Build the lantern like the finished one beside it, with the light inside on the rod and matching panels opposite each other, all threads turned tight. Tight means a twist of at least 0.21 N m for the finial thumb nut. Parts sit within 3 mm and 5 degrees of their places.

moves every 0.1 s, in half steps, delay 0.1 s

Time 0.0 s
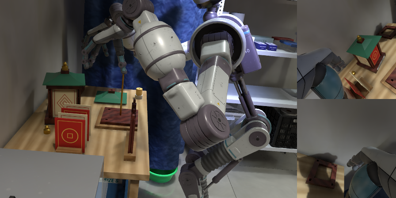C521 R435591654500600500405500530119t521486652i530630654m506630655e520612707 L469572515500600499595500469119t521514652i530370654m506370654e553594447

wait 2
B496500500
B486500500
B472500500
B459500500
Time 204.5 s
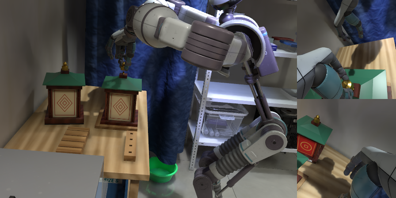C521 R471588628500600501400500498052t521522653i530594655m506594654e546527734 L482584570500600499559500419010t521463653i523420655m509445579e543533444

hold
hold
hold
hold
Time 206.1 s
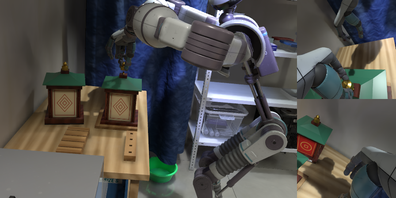C521 R471588628500600501400500498052t521522653i530594655m506594654e546527734 L482584570500600499559500419010t521463653i523420655m509445579e543532444

hold
hold
hold
hold
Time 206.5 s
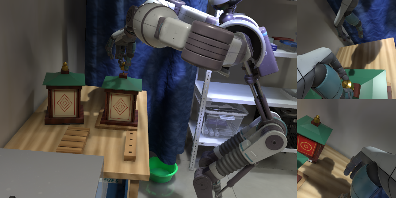C521 R471588628500600501400500498052t521522653i530594655m506594654e546527734 L482584570500600499559500419010t521463653i523420655m509445579e543532444

hold
hold
hold
hold
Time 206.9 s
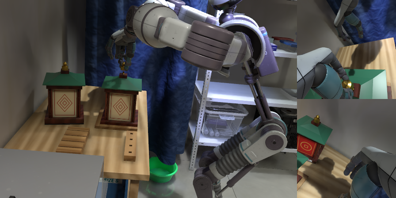C521 R471588628500600501400500498052t521522653i530594655m506594654e546527734 L482584570500600499559500419010t521463653i523420655m509445579e543533444

hold
hold
hold
hold
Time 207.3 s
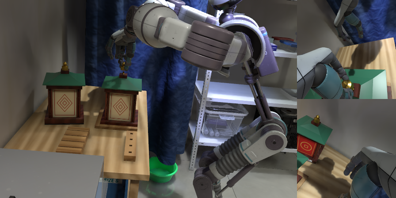C521 R471588628500600501400500498052t521522653i530594655m506594654e546527734 L482584570500600499559500419010t521463653i523420655m509445579e543533444

hold
hold
hold
hold
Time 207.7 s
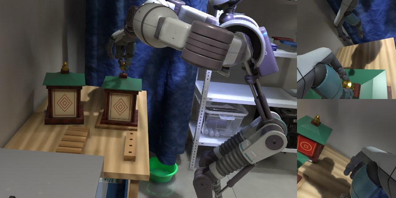C521 R471588628500600501400500498052t521522653i530594655m506594654e546527734 L482584570500600499559500419010t521463653i523420655m509445579e543533444

hold
hold
hold
L502504500
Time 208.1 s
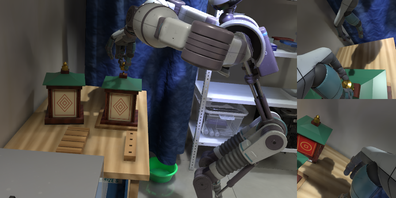C521 R471588628500600501400500498052t521522653i530594655m506594654e546527734 L482584570500600499559500419010t521463653i523420655m509445579e543533444

L502508500502500502500
L502512502
L500512500
L500512500500500502500
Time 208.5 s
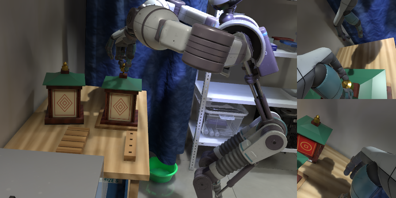C521 R471588628500600501400500498052t521522653i530594655m506594654e546527734 L482586570499600500559501419010t521463653i523420655m509445579e544534444

L500512500
L500512500
L500510500
L500506500
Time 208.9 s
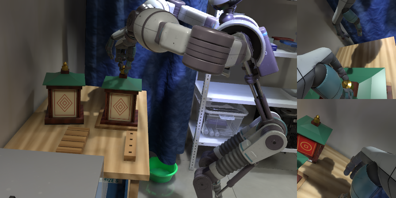C521 R471588628500600501400500498052t521522653i530594655m506594654e546527734 L482588570498600501559502419010t521463653i523421655m509445579e544535444

L500500500
hold
hold
hold
hold
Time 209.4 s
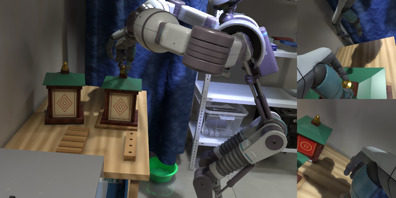C521 R471588628500600501400500498052t521522653i530594655m506594654e546527734 L482588570498600501559502419010t521463653i523420655m509445579e544535444

hold
hold
hold
hold
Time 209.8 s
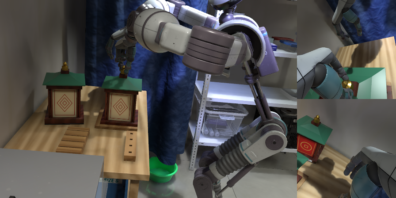C521 R471588628500600501400500498052t521522653i530594655m506594654e546527734 L482588570498600501559502419010t521463653i523420655m509445579e544535444

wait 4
Lt501489498i501510498
Lt501498499i501502499m500500502
Lt500505500i500495500m500500503
Lm500500504
Lm500500503
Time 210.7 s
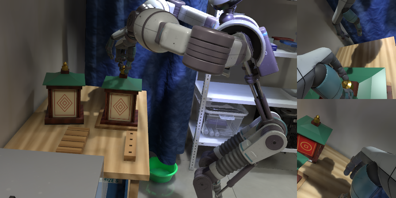C521 R471588628500600501400500498052t521522653i530594655m506594654e546527734 L482588570498600501559502419014t521465653i523418655m509445581e544535444

Lm500500503
hold
Lt500498500i500502500m500500502
Lt501494499i501507499
Lt501488498i501512498
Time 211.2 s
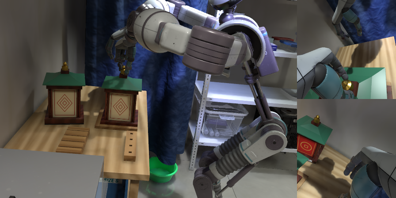C521 R471588628500600501400500498052t521522653i530594655m506594654e546527734 L482588570498600501559502419015t521467653i523416655m509445585e544535444

Lt501486498i501513498m500500501
Lt498488498i502512498
Lt497488497i503512497m500500501
Lt496488497i504512497m500500501
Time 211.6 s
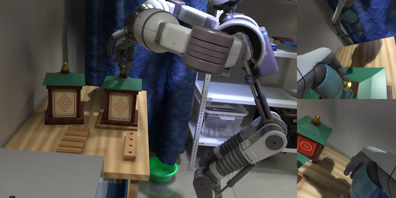C521 R471588628500600501400500498052t521522653i530594655m506594654e546527734 L482588570498600501559502419009t520463654i524420655m509445586e544535444

Lt496487497i505513496
Lt496486498i506513497
Lt496484498i505514497
Lt498484498i504514497
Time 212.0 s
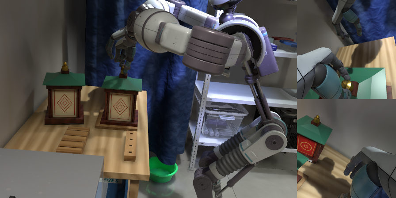C521 R471588628500600501400500498052t521522653i530594655m506594654e546527734 L482588570498600501559502419005t512460654i533423655m509445587e544535444

Lt500484498i502514496m500500501
Lt502485498i500514496
Lt496498500i503501500
Lt495501500i504498500
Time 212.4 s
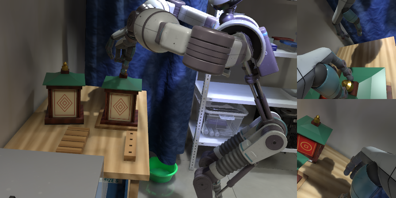C521 R471588628500600501400500498052t521522653i530594655m506594654e546527734 L482588570498600501559502419000t506456654i538428655m509445587e544535444

Lt496502500i503497500
Lt502505500i498494500
Lt510508500i490491500
Lt516509499i485491500
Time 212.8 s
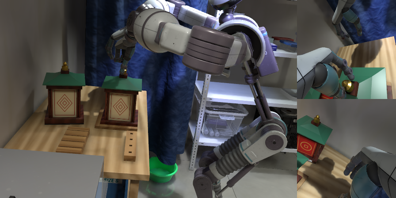C521 R471588628500600501400500498052t521522653i530594655m506594654e546527734 L482588570498600501559502419004t504459654i539423655m509445588e544535444

Lt515506499i486495500
Lt509500499i492502499
Lt504492499i497509499
Lt502487498i500513498
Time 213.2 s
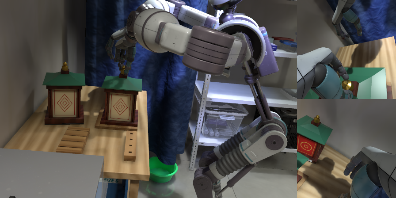C521 R471588628500600501400500498052t521522653i530594655m506594654e546527734 L482588570498600501559502419013t520465653i524418655m509445588e544535444

Lt499488498i502512498
Li503512497
Lt498488497i504512497
Lt497487498i505512497
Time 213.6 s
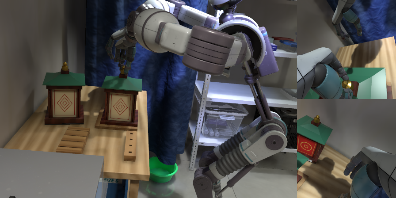C521 R471588628500600501400500498052t521522653i530594655m506594654e546527734 L482588570498600501559502419009t519463653i525421655m509445588e544535444

Lt496486498i505513497
Lt496485498i505514497
Lt497484498i504514497
Lt499484498i503515497
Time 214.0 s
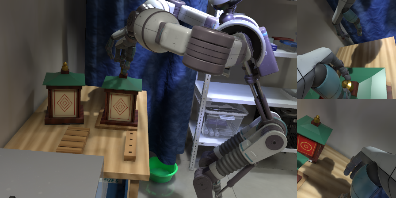C521 R471588628500600501400500498052t521522653i530594655m506594654e546527734 L482588570498600501559502419004t510459654i534424655m509445588e544535444

Lt501484498
Lt497497499i503503499
Lt496500500i504499500
Lt496501500i504498500
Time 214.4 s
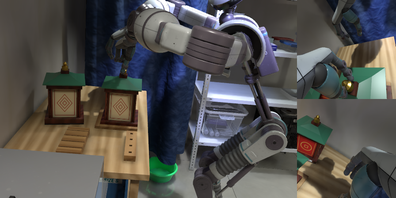C521 R471588628500600501400500498052t521522653i530594655m506594654e546527734 L482588570498600501559502419000t505456653i539428655m509445588e544535444

Lt500503500i500495500
Lt507507500i493492500
Lt514509500i486491500
Lt516509500i485493500
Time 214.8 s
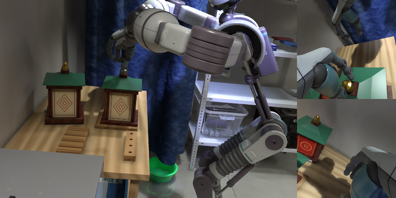C521 R471588628500600501400500498052t521522653i530594655m506594654e546527734 L482588570498600501559502419007t507461654i537421655m509445588e544535444

Lt511503499i490499499
Lt506495499i496506499
Lt503488498i500512498
Lt502487498i501513498
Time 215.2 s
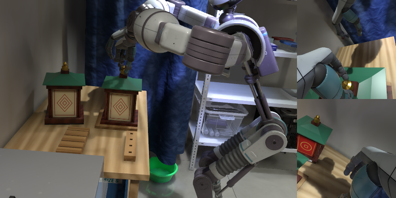C521 R471588628500600501400500498052t521522653i530594655m506594654e546527734 L482588570498600501559502419011t521464653i524420655m509445588e544535444

Lt499488497
Lt498488497i503512497
Lt496487497i504512496
Lt496487497i506513496
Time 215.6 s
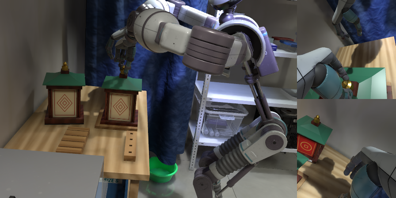C521 R471588628500600501400500498052t521522653i530594655m506594654e546527734 L482588570498600501559502419009t518463653i526421655m509445588e544535444

Lt496485498i505513497
Lt497484498i505514497
Lt498484498i503514497
Lt500484498i502514497
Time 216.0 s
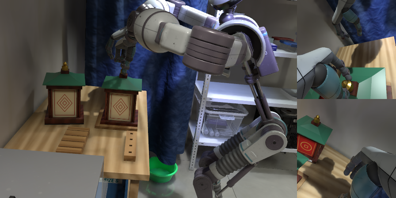C521 R471588628500600501400500498052t521522653i530594655m506594654e546527734 L482588570498600501559502419002t508458654i536426655m509445588e544535444

Lt502485498i499513496
Lt496498500i503501500
Lt495501500i504498500
Lt497503500i503496500
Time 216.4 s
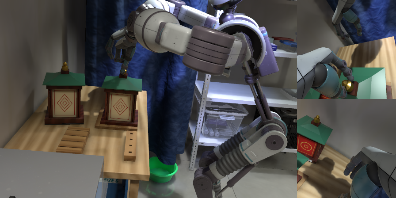C521 R471588628500600501400500498052t521522653i530594655m506594654e546527734 L482588570498600501559502419000t503456654i540427655m509445588e544535444

Lt504506500i497493500
Lt512509500i489491500
Lt516509500i484492500
Lt513505499
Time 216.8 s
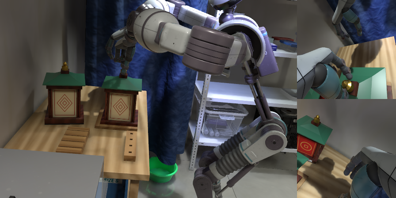C521 R471588628500600501400500498052t521522653i530594655m506594654e546527734 L482588570498600501559502419014t516466654i528417655m509445588e544535444

Lt508498499i493503499
Lt504490498i498510498
Lt502487498i500514498
Lt499488498i502512498
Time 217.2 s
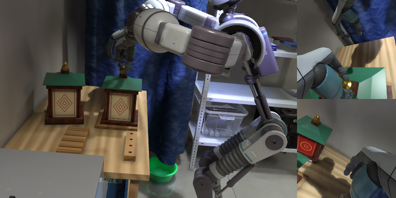C521 R471588628500600501400500498052t521522653i530594655m506594654e546527734 L482588570498600501559502419010t521463653i523420655m509445588e544535444

hold
Lt497488497i504512497
Lt497487497i505513496
Lt496486498i506513497
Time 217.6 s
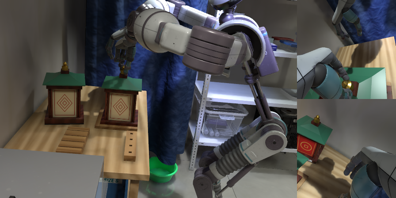C521 R471588628500600501400500498052t521522653i530594655m506594654e546527734 L482588570498600501559502419009t517462653i527421655m509445588e544535444

Lt496485498i505514497
Lt498484498i504514497
Lt499484498i502514497
Lt501484498i500514496
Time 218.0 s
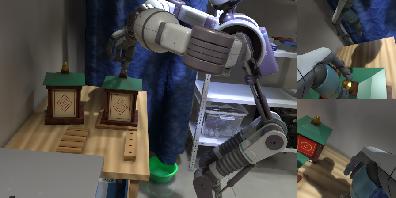C521 R471588628500600501400500498052t521522653i530594655m506594654e546527734 L482588570498600501559502419002t508458654i536426655m509445588e544535444

Lt496497500i503502500
Lt496500500i505499500
L498502500t496502500i504498500
Lt501505500i499495500
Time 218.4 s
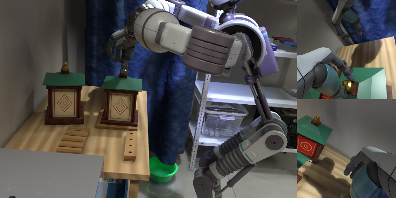C521 R471588628500600501400500498052t521522653i530594655m506594654e546527734 L482588570498600501559502419001t502457654i541427655m509445587e544535444

Lt509508500i492491500
Lt515509500i485491500
Lt515507499i485493499
Lt510501499i491500499
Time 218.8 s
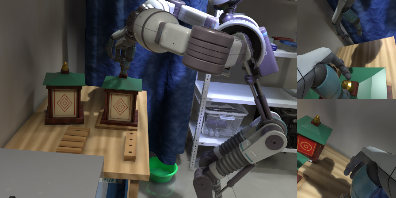C521 R471588628500600501400500498052t521522653i530594655m506594654e546527734 L482588570498600501559502419014t516466654i527417655m509445588e544535444

Lt506493499i497508499
Lt503487498i500513498
Lt499487498i501513498
Li502512497
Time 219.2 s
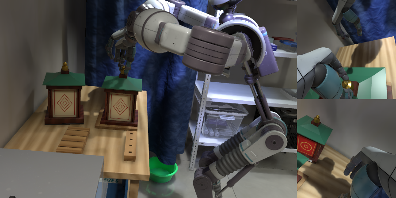C521 R471588628500600501400500498052t521522653i530594655m506594654e546527734 L482588570498600501559502419010t521463654i523421655m509445588e544535444

Lt498488497i504512497
Lt497487497i505512497
Lt496486497i505513497
Lt496485498i505513497
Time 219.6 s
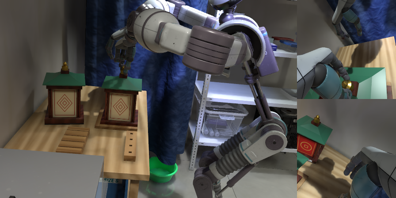C521 R471588628500600501400500498052t521522653i530594655m506594654e546527734 L482588570498600501559502419007t514461653i530422655m509445588e544535444

Lt497484498i504514497
Lt499484498i503514497
Lt500484498i501514497
Lt496496500i503503500
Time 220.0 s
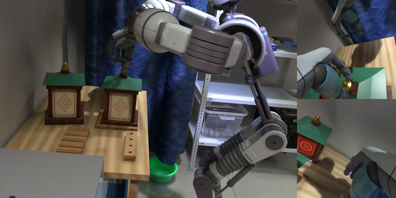C521 R471588628500600501400500498052t521522653i530594655m506594654e546527734 L482588570498600501559502419000t506457654i537427656m509445588e544535444

Lt496499500i504500500
Lt496501499i505498499
Lt499503499i502496499
Lt505507500i495493500
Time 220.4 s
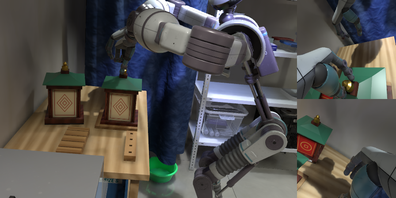C521 R471588628500600501400500498052t521522653i530594655m506594654e546527734 L482588570498600501559502419001t502457653i542426655m509445588e544535444

Lt513510500i488491500
Lt516508500i484493500
Lt513503500i488497500
Lt507496499i494505499
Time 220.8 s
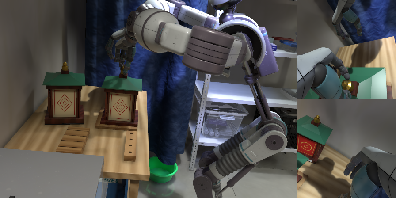C521 R471588628500600501400500498052t521522653i530594655m506594654e546527734 L482588570498600501559502419015t519466653i525416655m509445588e544535444

Lt503489498i499511498
Lt502487498i501513498
Lt499488498i502512498
Lt498488497i503512497
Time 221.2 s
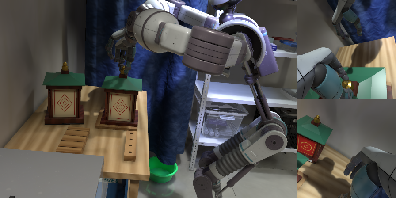C521 R471588628500600501400500498052t521522653i530594655m506594654e546527734 L482588570498600501559502419010t520463654i524421655m509445588e544535444

Lt497488497i504512497
Lt496487497i505513496
Lt496485498i505513497
Lt497484498i505514497
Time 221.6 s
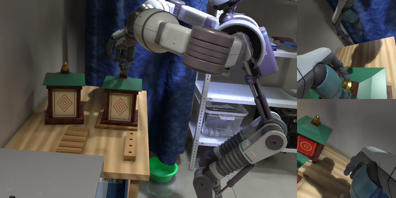C521 R471588628500600501400500498052t521522653i530594655m506594654e546527734 L482588570498600501559502419007t514462653i530422655m509445588e544535444

Lt498484498i504514497
Lt500484498i502514497
Lt502485498i500514496
Lt496498500i503502500
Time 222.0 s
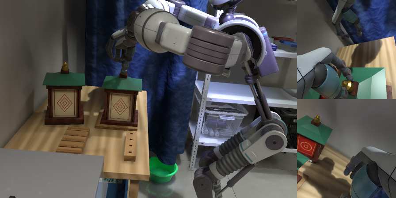C521 R471588628500600501400500498052t521522653i530594655m506594654e546527734 L482588570498600501559502419000t506456654i537427655m509445588e544535444

Lt495500500i505499500
Lt496502500i503497500
L500502500t502505500i498494500
Lt510508500i490491500
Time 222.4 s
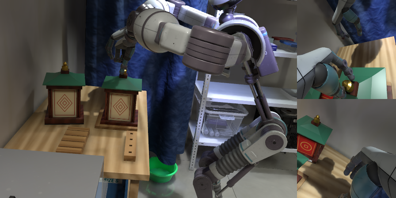C521 R471588628500600501400500498052t521522653i530594655m506594654e546527734 L482588570498600501559502419003t502458654i541425655m509445588e544535444

Lt516509500i485491500
Lt515506499i486495499
Lt509500499i492502499
Lt505492498i498509498
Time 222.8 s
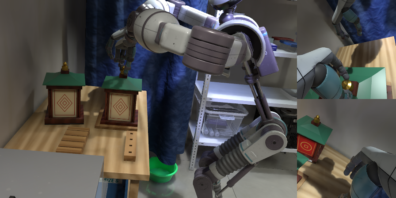C521 R471588628500600501400500498052t521522653i530594655m506594654e546527734 L482588570498600501559502419014t520466653i524417655m509445588e544535444

Lt502487498i500513498
Lt499488498i501512498
Lt498488498i502512498
Lt497488497i504512497
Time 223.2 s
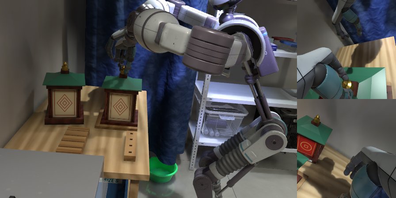C521 R471588628500600501400500498052t521522653i530594655m506594654e546527734 L482588570498600501559502419010t519463654i523420655m509445588e544535444

Lt497487497i505512497
Lt497486497i506513496
Lt496485498i505514497
Lt497484498i504514497
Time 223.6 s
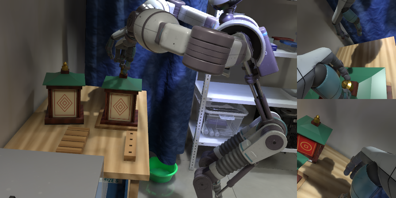C521 R471588628500600501400500498052t521522653i530594655m506594654e546527734 L482588570498600501559502419006t513461653i532423655m509445588e544535444

Lt499484498i503514497
Lt501484498i501514496
Lt496496500i503503500
Lt496500500i504499500
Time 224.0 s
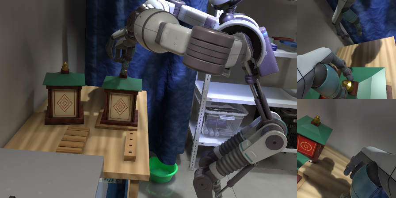C521 R471588628500600501400500498052t521522653i530594655m506594654e546527734 L482588570498600501559502419000t505456654i538428655m509445588e544535444

Lt496501500i504498500
Lt500504500i500495500
Lt507508500i493492500
Lt514510500i486491500
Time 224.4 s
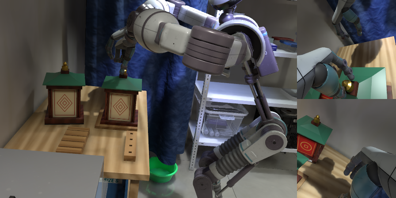C521 R471588628500600501400500498052t521522653i530594655m506594654e546527734 L482588570498600501559502419007t507461654i536421655m509445588e544535444

Lt516508500i485493500
Lt511502499i490499499
Lt506494499i496506499
Lt503488498i500512498
